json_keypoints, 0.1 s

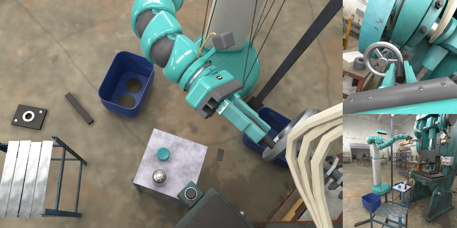R 903 -262 1445, 71 70 1, 53 -54 65, 23. Camera 1046 -423 1891, -36 4 -93, 0 100 4
{"arm": {"points": [817.2, -346.1, 1443.9, 891.3, -250.2, 1430.8, 914.1, -273.6, 1458.8]}}

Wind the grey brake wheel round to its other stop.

{"arm": {"points": [820.6, -348.3, 1423.7, 899.5, -257.3, 1420.5, 912.9, -271.0, 1427.4]}}
